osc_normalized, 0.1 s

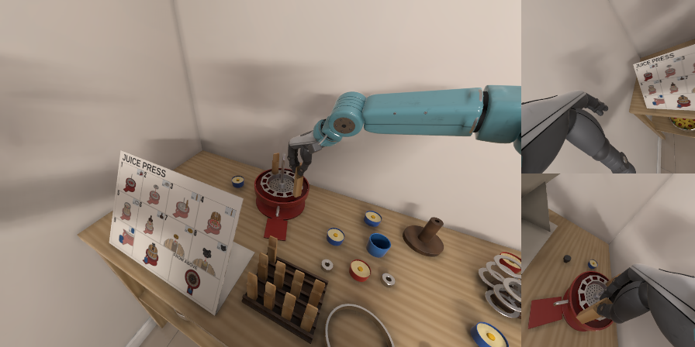R 553 -300 1072, -1 0 -100, 98 22 -1, 3, tips 15 38 124, 21 57 125, 4 56 125. L 430 386 1268, 0 0 -100, -100 0 0, 96, tips 15 12 123, 21 -106 124, 4 -106 125. Base. Head -20 37. Camera 133 -30 1429, 75 -27 -60, -34 -94 0

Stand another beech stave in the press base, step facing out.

[0.082, -0.052, -0.026, 0.001, -0.001, 0.127, 1.00, 0.000, 0.000, 0.000, 0.000, 0.000, 0.000, 0.000, 0.000, 0.000, 0.000, 0.000, 0.000, 0.000, 0.000, 0.000, -1.00, 0.000, 0.000, 0.000, 0.000, 0.000, 0.000, 0.000, 0.000, 0.000, 0.000, 0.000, 0.000, 0.000, 0.000]
